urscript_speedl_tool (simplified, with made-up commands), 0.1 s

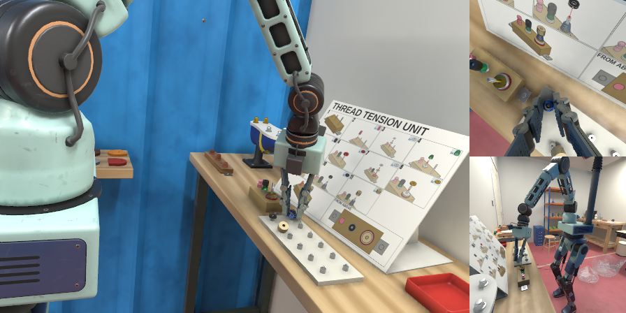R 176 333 832, 11 94 32, 94 0 -34, 19. Base. Camera 372, 3 27 96, 99 -12 0

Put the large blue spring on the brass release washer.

speedl(in_tool([0.026, -0.006, -0.097, 0.00, 0.00, 0.00]), a=5)
rq_move(255)
set_base([0.000, 0.000, 0.00])
